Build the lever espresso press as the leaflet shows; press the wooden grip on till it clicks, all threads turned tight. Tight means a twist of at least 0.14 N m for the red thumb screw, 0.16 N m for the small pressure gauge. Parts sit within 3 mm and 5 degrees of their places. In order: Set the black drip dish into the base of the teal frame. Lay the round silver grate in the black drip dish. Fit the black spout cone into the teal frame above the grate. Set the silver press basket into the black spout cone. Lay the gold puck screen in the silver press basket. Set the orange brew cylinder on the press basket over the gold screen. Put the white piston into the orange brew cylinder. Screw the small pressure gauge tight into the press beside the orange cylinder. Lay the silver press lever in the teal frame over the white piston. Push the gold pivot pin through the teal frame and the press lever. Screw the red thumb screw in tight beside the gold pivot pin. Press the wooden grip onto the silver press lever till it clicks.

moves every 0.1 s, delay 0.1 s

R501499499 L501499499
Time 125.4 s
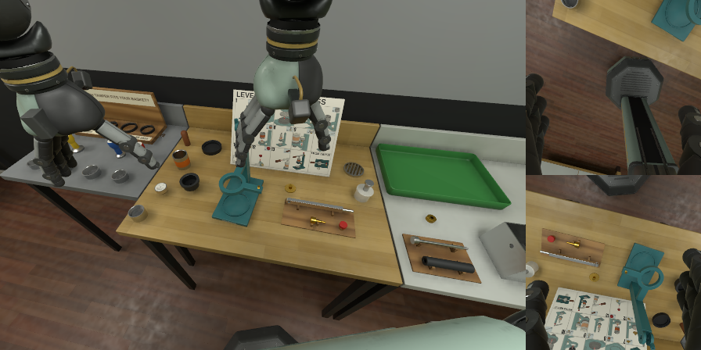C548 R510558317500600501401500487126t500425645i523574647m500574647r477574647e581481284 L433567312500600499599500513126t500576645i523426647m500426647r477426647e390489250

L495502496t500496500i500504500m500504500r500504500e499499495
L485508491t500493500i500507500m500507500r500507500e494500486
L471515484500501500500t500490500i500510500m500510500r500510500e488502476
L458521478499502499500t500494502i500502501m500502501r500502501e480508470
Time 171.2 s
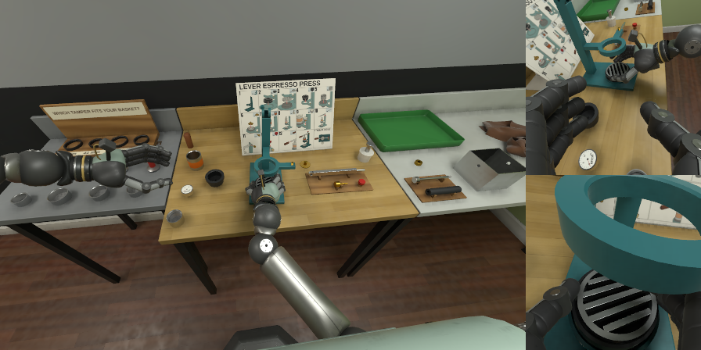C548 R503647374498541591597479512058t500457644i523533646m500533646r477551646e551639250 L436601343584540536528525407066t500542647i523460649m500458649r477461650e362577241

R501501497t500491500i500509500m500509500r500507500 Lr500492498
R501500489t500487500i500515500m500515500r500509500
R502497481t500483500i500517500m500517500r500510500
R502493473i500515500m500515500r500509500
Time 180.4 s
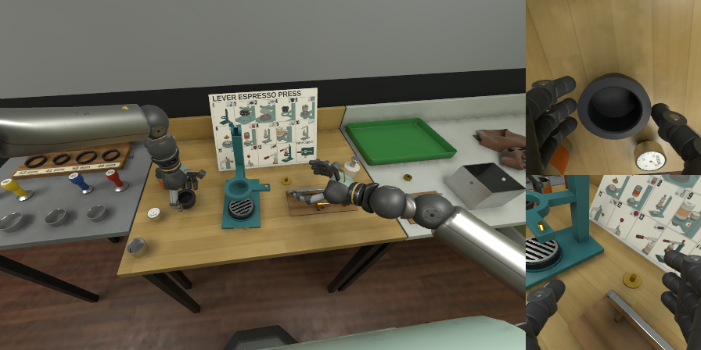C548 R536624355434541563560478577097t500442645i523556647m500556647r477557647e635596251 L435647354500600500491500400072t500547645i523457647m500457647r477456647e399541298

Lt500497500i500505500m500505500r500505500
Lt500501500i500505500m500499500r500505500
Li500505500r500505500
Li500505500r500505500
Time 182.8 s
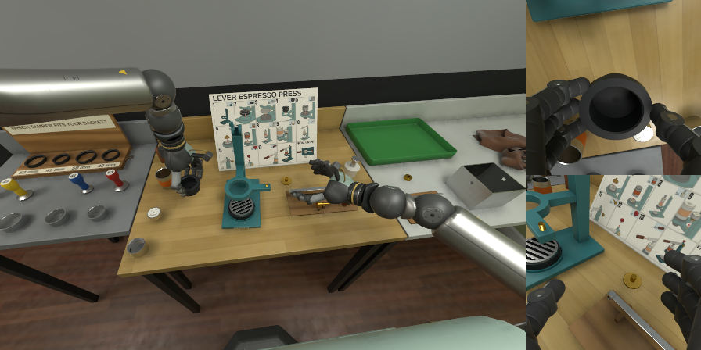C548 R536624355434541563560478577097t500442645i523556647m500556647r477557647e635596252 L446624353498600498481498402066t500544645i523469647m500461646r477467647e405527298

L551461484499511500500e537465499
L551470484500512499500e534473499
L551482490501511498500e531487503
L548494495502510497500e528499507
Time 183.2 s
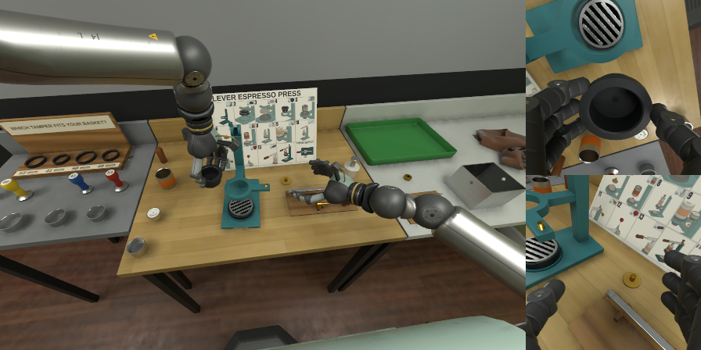C548 R536624355434541563560478577097t500442645i523556647m500556647r477557647e634596252 L468608348496600498465496406066t500544645i523469647m500461646r477467647e420513298

L536504500501508497500e522505507
L521508502501506498500
L509505501
L502501499
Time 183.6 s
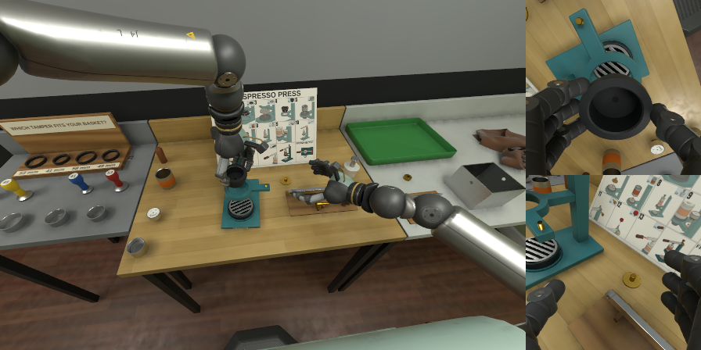C548 R536624355434541563560479577097t500442645i523556647m500556647r477557647e634597252 L483609347499600500454499411066t500544645i523469647m500461646r477467647e429513300

hold
hold
L499509499
L498518500
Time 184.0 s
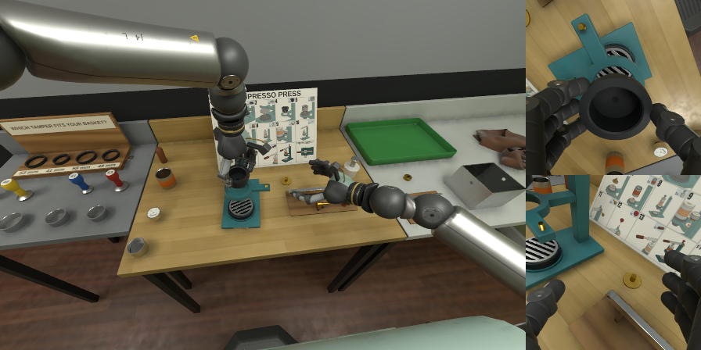C548 R536624355434541563560478577097t500442645i523556647m500556647r477557647e634597252 L485609347500600500453500412066t500544645i523469647m500461646r477467647e430514301

L497521500500501500500
L498517499
L498514499
L499513498
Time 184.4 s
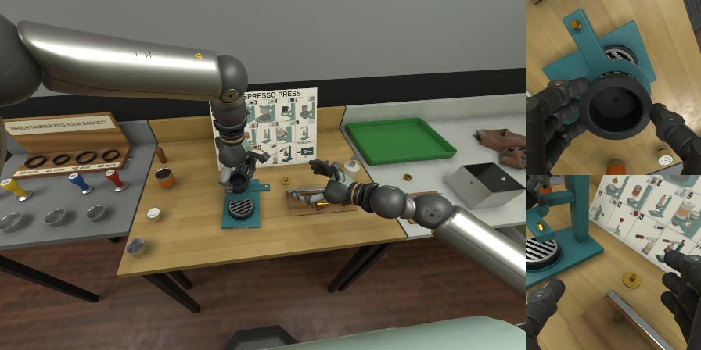C548 R536624355434541563560478577097t500442645i523556647m500556647r477557647e634596251 L484617348500600500453500412066t500544645i523469647m500461646r477467647e429518303

L499511499
L499508499
L499504499
hold
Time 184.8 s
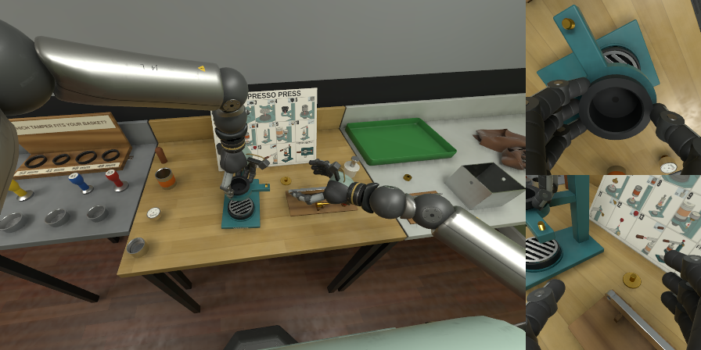C548 R536624355434541563560478577097t500442645i523556647m500556647r477557647e634597252 L484622348500600500452500412066t500545645i523470646m500461646r477468646e429521304

L499503498500500500500
hold
hold
Lt500486499i500507499m500506500r500508499
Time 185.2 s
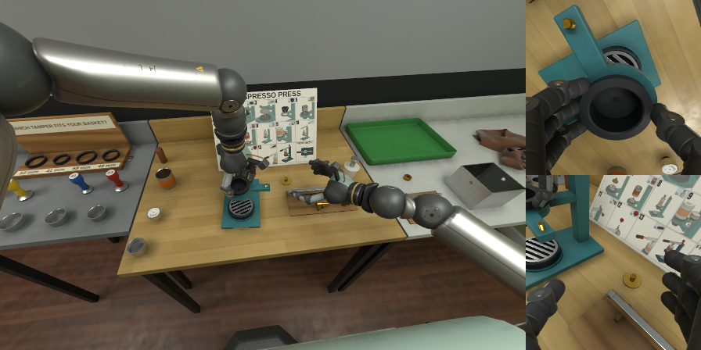C548 R536624355434541563560478577097t500442645i523556647m500556647r477557647e634597252 L484622348501600501453501412066t500545645i523470646m500461646r477468646e429522304

Lt500495500i500502500m500502500r500503500
Lt500501500i500499500m500499500r500499500
L499501498
L499492498i500499500m500499500r500498500e504493498
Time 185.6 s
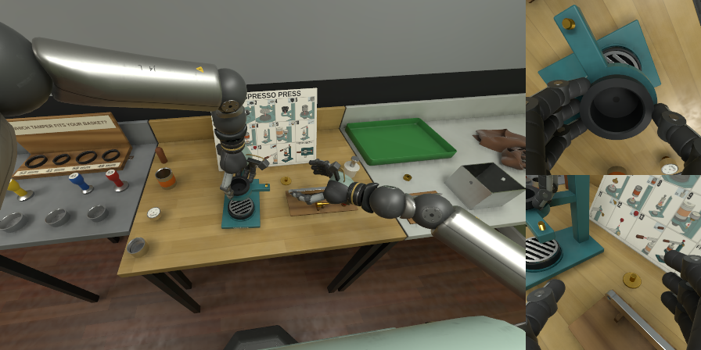C548 R536624355434541563560478577097t500442645i523556647m500556647r477557647e634597252 L484622348501600501453501412069t500547645i523469646m500460646r477467646e429522304

L499482498i500499500m500499500r500499500
L499474498500499500500t500502500i500497500m500497500r500498500
L495472496500498500500t500504500i500495500m500496500r500495500
L483478491499496500500i500494500r500494500
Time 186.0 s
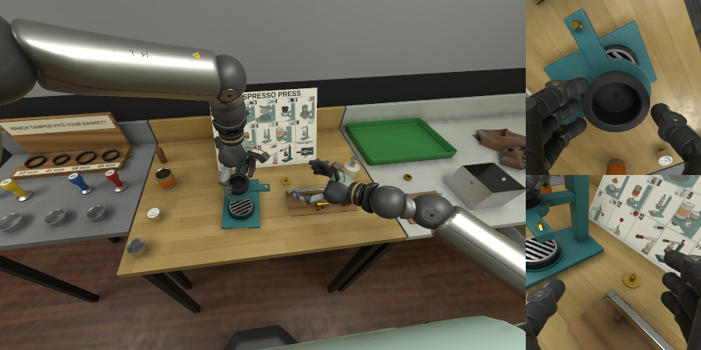C548 R536624355434541563560478577097t500442645i523556647m500556647r477557647e634597251 L484615347500600501453501412071t500547645i523467646m500458646r477465646e428517302

L468485486498494499500t500502500i500493500r500493500
L453491481498492499500t500499500i500491500r500493500e457494484
L443496478498490499500t500498500r500495500e451496479
L439503476498490499500t500497500e448501476
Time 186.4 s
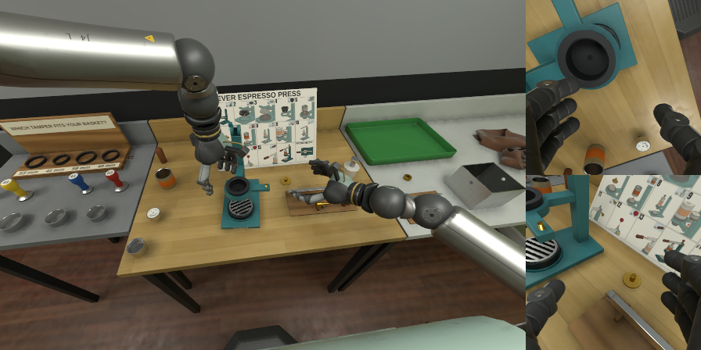C548 R536624355434541563560478577097t500442645i523556647m500556647r477557647e634597251 L469609341501600499462499407076t500550645i523459646m500456646r477457646e416514297

L440509476499490499500t500497500e450507475
L441515476499491500500e453511474
L443519476499491501500e457514474
L445524475500492501500e460517473
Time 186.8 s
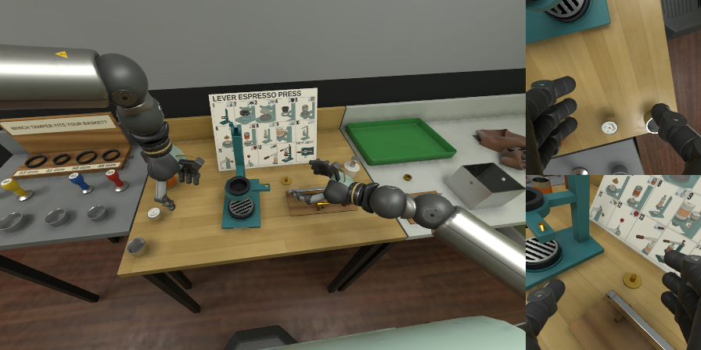C548 R536624355434541563560478577097t500442645i523556647m500556647r477557647e635596252 L444614332503600498476498403073t500547645i523456646m500456646r477456646e394516285

L447527474501493501500e462520471
L449529474501494502500e466519470
L451531474501494502500e469522470
L457530476501496501500
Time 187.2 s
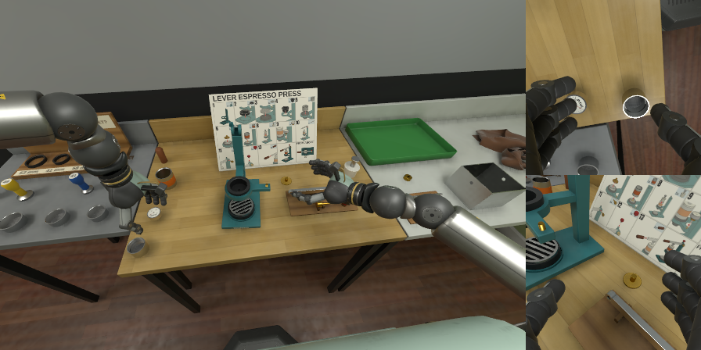C548 R536624355434541563560478577097t500442645i523556647m500556647r477557647e635596252 L421626321501600499486499401073t500547645i523456646m500456646r477456646e377524272

L465527479501497501500e477527475
L476521485e485522483
L484516490
L493508495
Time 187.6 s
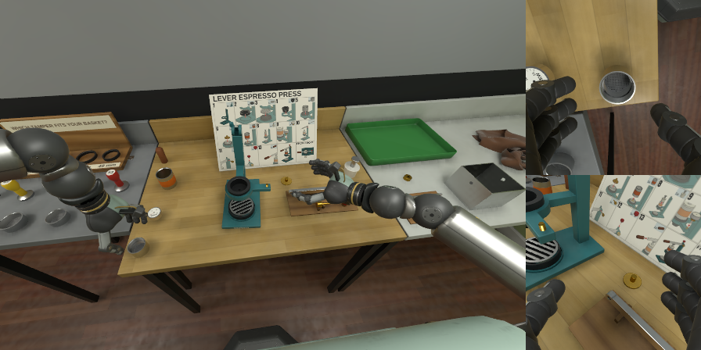C548 R537624355434541563560478577097t500442645i523556647m500556647r477557647e635596252 L408637314501600500490500400073t500547645i523456646m500456646r477456646e367534261

hold
hold
hold
hold
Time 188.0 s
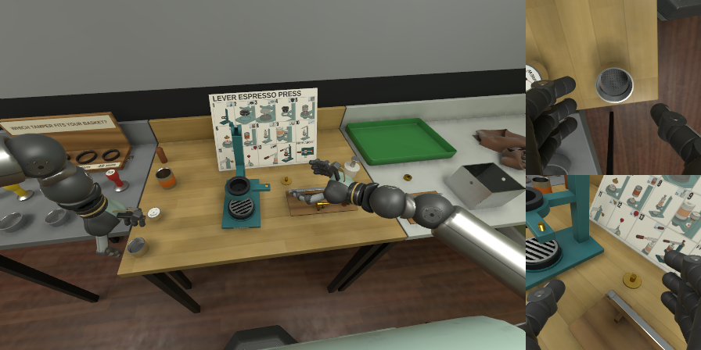C548 R536624355434541563560478577097t500442645i523556647m500556647r477557647e635597252 L406638313500600500490500400073t500547645i523456646m500456646r477456646e366536259

hold
hold
L501499500
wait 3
L502509498t500497500i500502500m500502500r500502500
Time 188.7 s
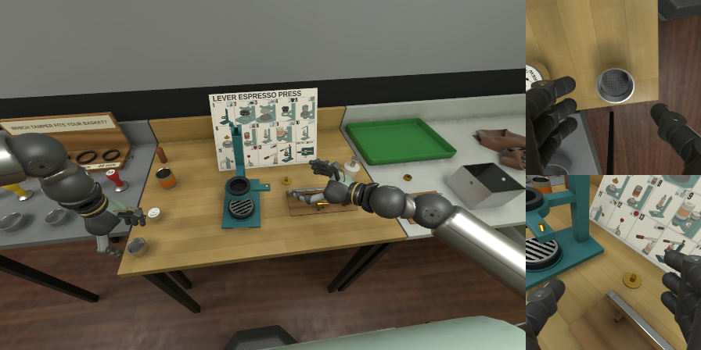C548 R536624355434541563560478577097t500442645i523556647m500556647r477557647e635597252 L407638313500600500490500400073t500547645i523456646m500456646r477456646e366535260

L504520497
L503525498t500499500e500519507
L502524499t500497500i500504500m500504500r500504500e499522505
L500519498t500495500i500505500m500505500r500505500
